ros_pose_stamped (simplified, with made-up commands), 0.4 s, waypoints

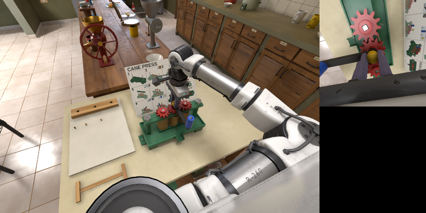R 612 -251 227, 2 0 -100, 100 1 2, 22. Base. Head -22 49. Camera 241 -29 685, 61 -25 -75, -37 -93 0
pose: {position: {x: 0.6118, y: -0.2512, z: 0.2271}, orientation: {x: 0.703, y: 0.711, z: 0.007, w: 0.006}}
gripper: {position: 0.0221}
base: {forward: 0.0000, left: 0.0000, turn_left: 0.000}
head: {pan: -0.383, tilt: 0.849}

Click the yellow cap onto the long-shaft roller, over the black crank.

pose: {position: {x: 0.6107, y: -0.2517, z: 0.2281}, orientation: {x: 0.704, y: 0.710, z: 0.003, w: 0.001}}
gripper: {position: 0.0002}
base: {forward: 0.0001, left: -0.0001, turn_left: 0.000}
